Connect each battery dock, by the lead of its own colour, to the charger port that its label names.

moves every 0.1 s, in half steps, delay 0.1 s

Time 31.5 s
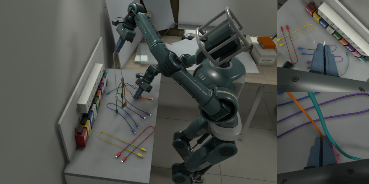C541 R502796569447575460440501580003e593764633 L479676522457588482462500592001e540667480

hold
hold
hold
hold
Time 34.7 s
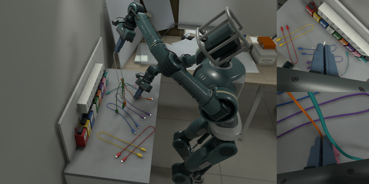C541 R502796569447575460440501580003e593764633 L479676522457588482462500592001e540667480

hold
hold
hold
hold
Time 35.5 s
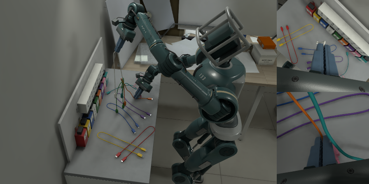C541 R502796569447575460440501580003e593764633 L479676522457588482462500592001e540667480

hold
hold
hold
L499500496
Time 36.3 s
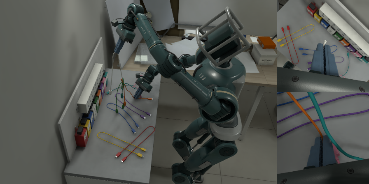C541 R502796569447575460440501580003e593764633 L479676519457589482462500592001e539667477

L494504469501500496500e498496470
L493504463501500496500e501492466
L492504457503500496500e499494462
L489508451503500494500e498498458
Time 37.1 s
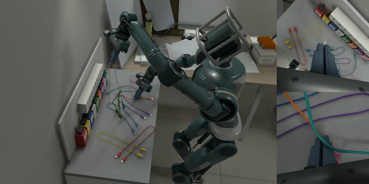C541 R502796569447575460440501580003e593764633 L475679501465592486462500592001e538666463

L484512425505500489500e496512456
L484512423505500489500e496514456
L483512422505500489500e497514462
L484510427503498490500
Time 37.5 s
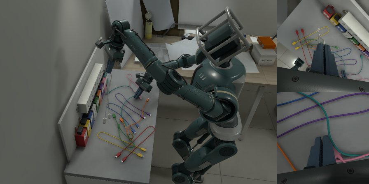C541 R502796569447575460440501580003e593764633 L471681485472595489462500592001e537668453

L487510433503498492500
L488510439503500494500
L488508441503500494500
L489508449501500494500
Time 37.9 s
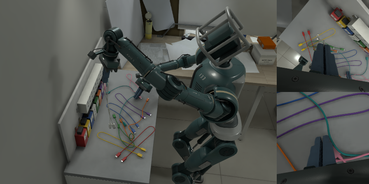C541 R502796569447575460440501580003e593764633 L468684469479597491461500592001e536672446

L490508455501500494500
L491506461501500494500
L492504467501500496500
L495504474
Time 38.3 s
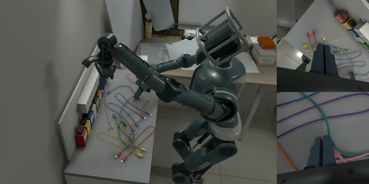C541 R502796569447575460440501580003e593764633 L466685461483598493461500592001e536673446

L497504476500500498500
L496502482
L497502490
L499500496500500500500
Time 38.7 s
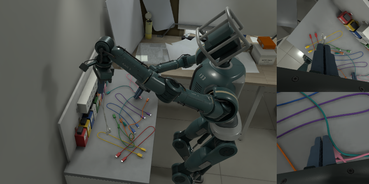C541 R502796569447575460440501580003e593764633 L465686457484598493462500592001e535673446

L499500496
hold
hold
hold
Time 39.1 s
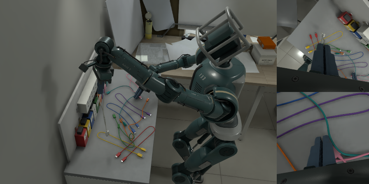C541 R502796569447575460440501580003e593764633 L465686456484598493462500592001e535673446

hold
hold
hold
hold
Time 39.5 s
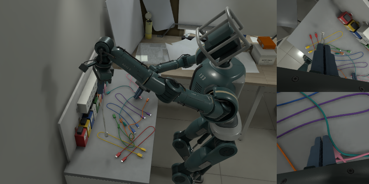C541 R502796569447575460440501580003e593764633 L465686456484598493462500592001e535673446

hold
hold
hold
hold
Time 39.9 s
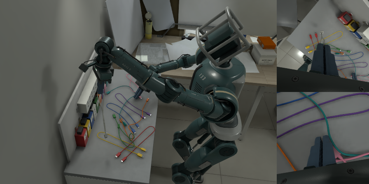C541 R502796569447575460440501580003e593764633 L465686456484598493462500592001e535673446

hold
hold
hold
hold
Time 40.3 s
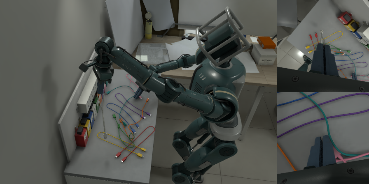C541 R502796569447575460440501580003e593764633 L465686456484598493462500592001e535673446

hold
hold
hold
hold
R500486500 L498504500502496500500
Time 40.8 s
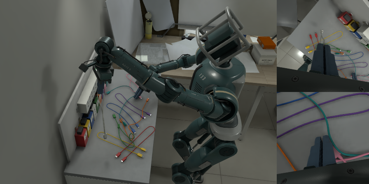C541 R502796569447575460440501580003e593764633 L465686456484598493462500592001e535673446

R500466502 L494510503504490499500
R501440508 L488520504504480501500
R502424518502504500500 L484528504506472501500
R507420537502514500500 L480534505508466503500
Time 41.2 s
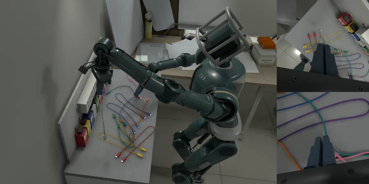C541 R502787570447575460440501580003e591760636 L464689457484599494452498588001e534675446

R512422557502522498500 L479538507509464505500
R516430573501528496500 L477540507509464505500e494514489
R517438580501530496500 L475540507511464507500
R517442584503530496500 L471538508511464509500
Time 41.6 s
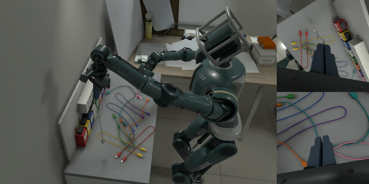C541 R505771583442576470455500589003e595752643 L459697458483598496431491572001e533679444

R518444586503532496500 L471536508509466509500
R517444584501532496500 L473536508507466507500
R518444586501532496500 L475538507507464509500
R517442584501530494500 L477540507507464509500
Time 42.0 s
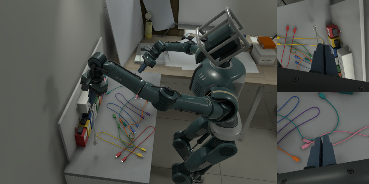C541 R508760599440578483474500596003e600744648 L454704460478598498418483554001e531682443

R515442585501532494500 L478540505505466507500
R516444587501532496500 L483538506505466505500
R518444586501530496500 L488534504503466506500
R517444582501526496500 L494530501503464504500
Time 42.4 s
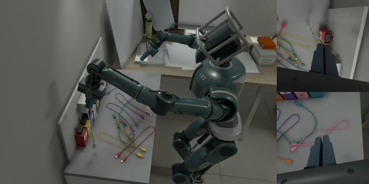C541 R512747620441581499499500600003e607731653 L449713461473596495407475527001e530687440

R516450575501522496500 L498528500502466502500e500504498
R512462559500514498500 L504524501502470500500
R510474541 L510520501502476500500
R505486522 L516518500500486500500
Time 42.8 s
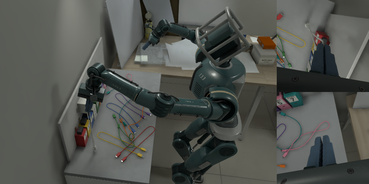C541 R515737633443582507512500599003e609726654 L448719461474596491404474506001e530688440

L520514499500494500500
L528510498
L534506499
L542506500
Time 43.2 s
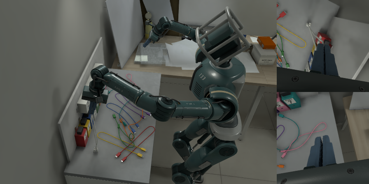C541 R516736636443582507513500599003e611725654 L453722461474596489403474499001e531689434

L546510500
L552520499
L557528500500500500500e528506452
L563538502e532506451
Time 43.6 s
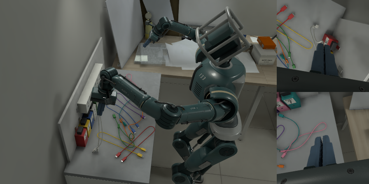C541 R516736636443582507513500599003e611725654 L464725461474596489403474499001e538691422

L569546501e530516452
L571552501e530524452
L568556499e529524458
L568560499e529522462
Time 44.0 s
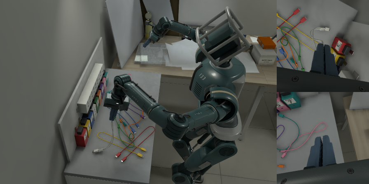C541 R516736636443582507513500599003e611725654 L478736461474596489404474499001e544695412

L569564501
L569568501
L567574501
L564576499
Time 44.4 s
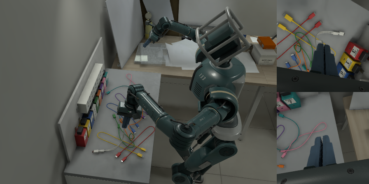C541 R516736636443582507513500599003e611725654 L493750461474596489403474499001e550701405

L564578499
L564582499
L563584502
L561586502e511524490
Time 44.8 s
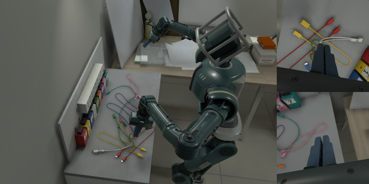C541 R516736636443582507513500599003e611725654 L505765461474596489403474499001e554706401

L557584500
L550578499
L542568500
Re500502500 L534556501e504532497
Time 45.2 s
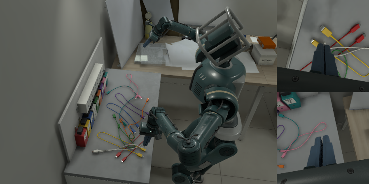C541 R516736636443582507513500599003e611725654 L518785462474596489403474499001e556713399

L528546500e511548494
L522534499e514550496
L516524498e515536492
L506512501
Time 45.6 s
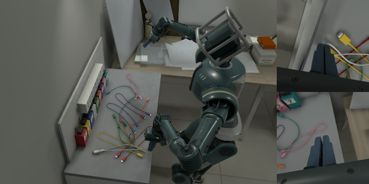C541 R516736636443582507513500599003e610725654 L523793462475596489403475499001e557720398

L502504500
hold
L500500500
hold
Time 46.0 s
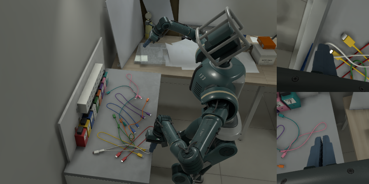C541 R516736636443582507513500599003e610725654 L524795462475596489403474500000e558723398

R496504497500500500527 L500500500500500500520
R486512486
R474526473500496500500
R460540457500492500500
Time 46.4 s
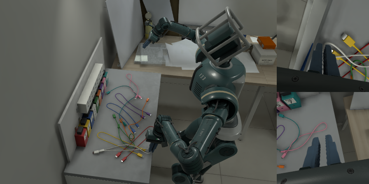C541 R514738634443582507512500599021e606729653 L524795462475596489403474500014e558723398

R448552446500486500500 L500494500
R441556439500482500500 L500480500
R441558437500478500500 L497458496500502500500
R441560437500476500500 L491436493498506498500
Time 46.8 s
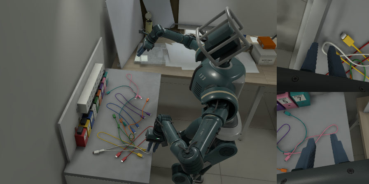C541 R504747624443582502503500600030e597737649 L524793462475596489403474500020e558722398

R441560437498476502500 L487428490496514497500
R441560439498478502500 L482436486492526497500
R441560437500478500500 L479450483490532497500
R439558436500476500500 L477462481487534496500
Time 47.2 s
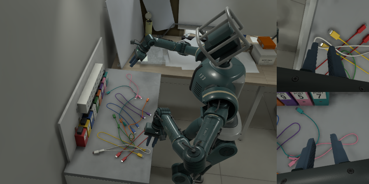C541 R490762609443582490484501599030e583748640 L521778459475596489404476514020e562717395

R439560438500476500500 L475466481487536496500
R441560439500478500500 L475468479488536498500
R439560440500478500500 L475468479488536500500
R437560440500478500500 L475470479488536500500
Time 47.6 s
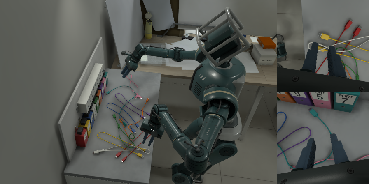C541 R477775595447582481467501594030e572754630 L516770455474596487411481540020e563715394

R434560446500480500500 L473470479488536502500
R430554461500484502500 L473468479488534504500
R434548477500488502500 L475468479488534504500
R447534493 L475470481486536504500
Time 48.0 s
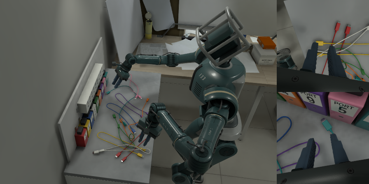C541 R465786586450582474455500589030e564755620 L511764451469594486422484561020e565714393

R464520501 L475470481486536504500
R482508504 L475470481488536504500
L475468481491536505500
L477468479491536507500
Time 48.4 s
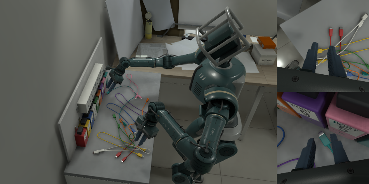C541 R457791585450582473453500588030e558754614 L505757446463592487444489582020e569713392

L477470479489534508500
L475470481489534508500
L475470481491536507500
R500500500 L475470481493536509500
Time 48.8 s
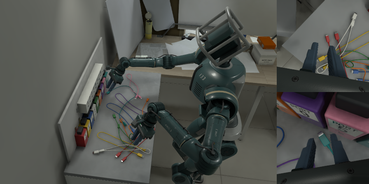C541 R457791585450582473453500588030e558754614 L500750442455589491468493594020e574712390

L475470479493536509500
L475470481493536511500
L475468479493534511500
L473466477493534511500
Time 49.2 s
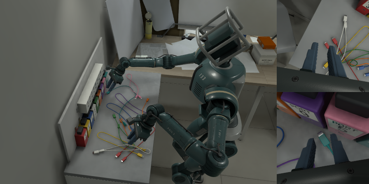C541 R457791585450582473453500588030e558754614 L495744438447585500494497600020e579713388

L473464477495530509500
L473468479497520504500
L478474483498510502500
L489486491
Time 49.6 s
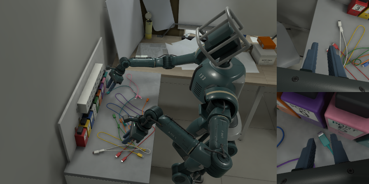C541 R457791585450582473453500588030e558754614 L489737433444582507513500599020e579712388

hold
hold
hold
R496510499500496500500
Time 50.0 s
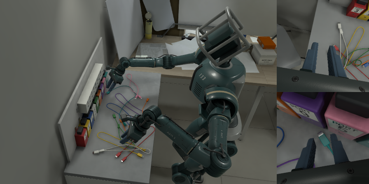C541 R457791585450582473453500588030e558754614 L489736433443582508513500599020e579712388

R494518499500494500500
R494524499
R496524499500496500500
R500522498
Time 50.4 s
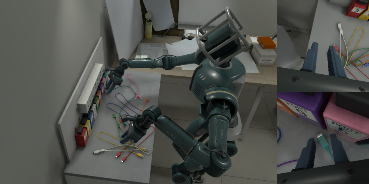C541 R455795584451582471450500587030e557754612 L489736433443582508513500599020e579712388

R500516500
hold
R500502500
hold
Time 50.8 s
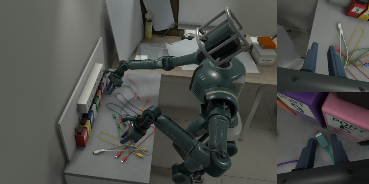C541 R455798584451582471450500586030e557755611 L489736433443582508513500599020e579712388

R500500500500500500470
hold
hold
hold
hold
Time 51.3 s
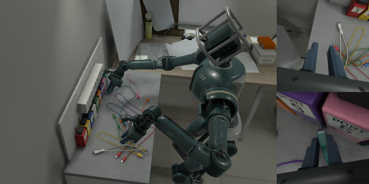C541 R455798584451582471450500586015e557755611 L489736433443582508513500599020e579712388

hold
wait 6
R500484500
R500466500
R506442499500504500500
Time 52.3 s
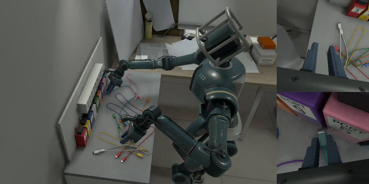C541 R455794584451582471450500586015e557754612 L489736433443582508513500599020e579712388

R518426496500510500500
R539420489500520500500
R560424484500528500500
R576436478500530498500
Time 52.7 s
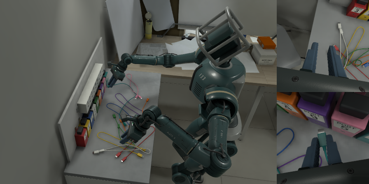C541 R463778582447582478462500592015e561753619 L489736433443582508513500599020e579712388

R577442475500530498500e524500529
R561434472500530498500
R538420469500530498500
R517412463500530498500
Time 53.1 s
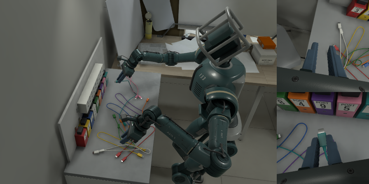C541 R476763577444582490483500599015e562751621 L489736433443582508513500599020e579712388

R499414460500532498500
R467436452500532498500
R436464446502530500500
R420488448502524500500
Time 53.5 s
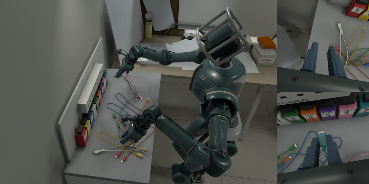C541 R470749567445583503506500600015e548743608 L489736433443582507513500599020e579712388

R422500460500516500500
R439510478
R459514493500502502500
R478510501
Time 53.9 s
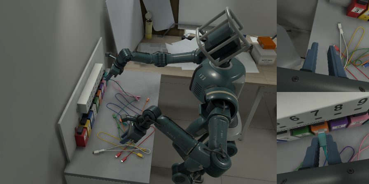C541 R457751561445583508514500599015e542738596 L489736433443582507513500599020e579712388

hold
hold
hold
hold
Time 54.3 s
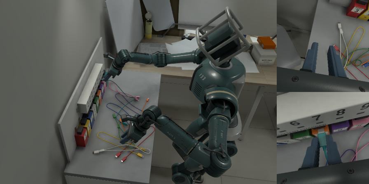C541 R456751561445583508514500599015e542738596 L489736433443582508513500599020e579712388

R492498501500500502500
R484496502
R484498502500500502500
R488502502
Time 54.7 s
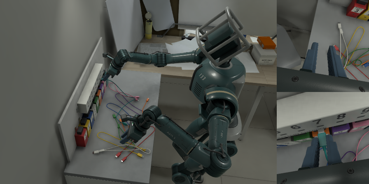C541 R454751562444582508514500599015e542737595 L489736433443582508513500599020e579712388

R490504501
R490502501
R490502501
R486500502
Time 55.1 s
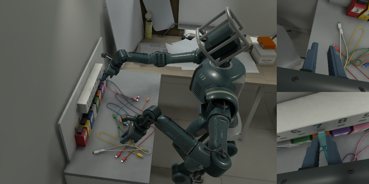C541 R452751562444582508514500599015e541736595 L489736433443582508513500599020e579712388

R480500503
R474500505
R471500506
R471500506 L496502501
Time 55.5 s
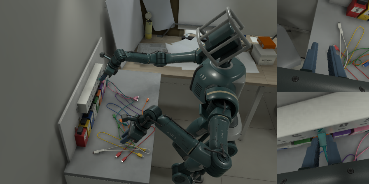C541 R451751562446584508514499599015e540734592 L489735433443582508513500599020e579712388

R471500506
hold
hold
hold
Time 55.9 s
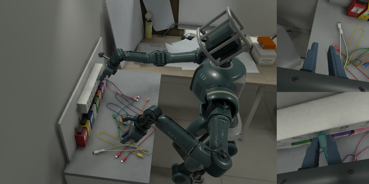C541 R450751562447584508514499599015e540733591 L489735433443582508513500599020e579712388

R470500504
R468500504
R470500504
R473502506
hold
